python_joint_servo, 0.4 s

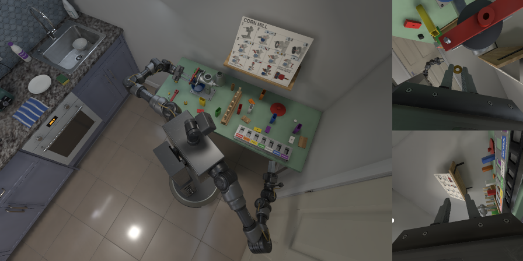R joints -35 71 -11 123 30 30 -28, 410 -344 176, 70 67 25, 9 26 -96, 34. L joints 105 111 -106 107 -40 59 9, 349 484 231, 44 -87 -24, 73 19 66, 19. Torso joints 747. Base. Camera -121 -336 1489, 19 33 -92, 80 -59 -5
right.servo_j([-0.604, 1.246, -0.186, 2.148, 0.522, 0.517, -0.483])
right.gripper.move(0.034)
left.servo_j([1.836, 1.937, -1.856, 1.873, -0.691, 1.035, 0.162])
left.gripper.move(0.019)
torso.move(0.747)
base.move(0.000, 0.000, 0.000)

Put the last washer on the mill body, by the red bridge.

right.servo_j([-0.602, 1.244, -0.187, 2.146, 0.521, 0.519, -0.482])
left.servo_j([1.965, 1.883, -2.282, 1.556, -0.434, 1.373, -0.065])
left.gripper.move(0.000)
